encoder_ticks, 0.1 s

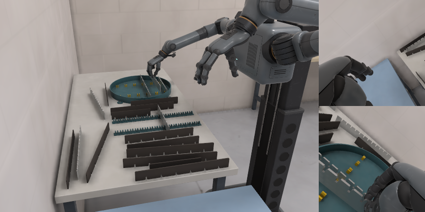R joints -38 82 16 102 92 -29 -14, 439 -580 109, 9 2 -100, 99 8 9, 0, tips 17 40 123, 24 55 124, 6 54 124, -13 42 57. L joints 69 126 -57 106 -68 64 -171, 469 414 454, 0 1 -100, -100 -9 -1, 96, tips 17 13 122, 29 -106 123, 6 -107 125, -18 -107 121. Torso joints 751. Base. Camera 812 1111 725, -21 -87 -44, -97 24 0
1612,2978,2226,3204,3100,1718,1893,0,17,40,123,24,55,124,6,54,124,-13,42,57,2836,3478,1404,3252,1269,2774,107,96,17,13,122,29,-106,123,6,-107,125,-18,-107,121,751,0,0,2048

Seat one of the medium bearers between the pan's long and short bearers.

1612,2975,2208,3199,3073,1743,1925,0,21,66,111,23,41,118,6,41,117,-13,41,57,2836,3481,1402,3253,1271,2772,104,96,17,13,122,29,-106,123,6,-107,125,-18,-107,121,751,0,0,2048
